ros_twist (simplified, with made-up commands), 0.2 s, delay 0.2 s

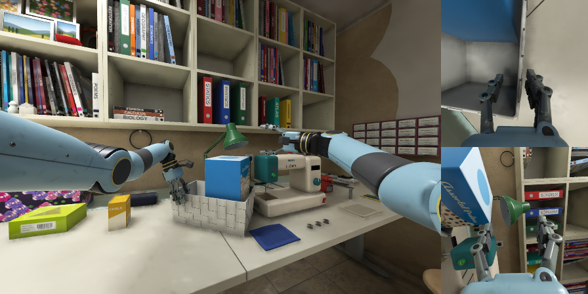R 772 106 358, 46 89 9, -4 -8 100, 82. L 681 421 105, 18 -33 -93, -98 -5 -17, 46. Head 23 1. Camera 163 35 341, 92 39 -2, 39 -92 0

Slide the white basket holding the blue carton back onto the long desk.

right_twist: {linear: {x: 0.000, y: 0.000, z: 0.000}, angular: {x: 0.00, y: 0.00, z: 0.00}}
right_gripper: {position: 0.082}
left_twist: {linear: {x: 0.001, y: -0.002, z: -0.003}, angular: {x: 0.00, y: 0.00, z: 0.00}}
left_gripper: {position: 0.046}
head: {pan: 0.00, tilt: 0.00}
